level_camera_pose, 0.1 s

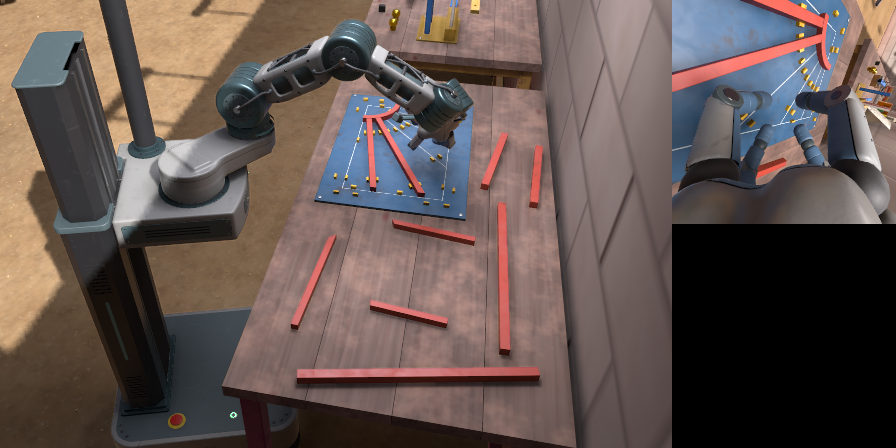R 230 892 1373, -7 73 68, 66 -48 58, 49, tips 0 -34 157, 34 0 157, 0 34 157, -34 0 157. Base. Camera 980, 0 66 75, 100 0 0
R558723593493573568566452558049t500500500i500500500m500500500r500500500 B500500500

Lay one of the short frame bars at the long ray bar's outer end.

R570722593503572569573451548049
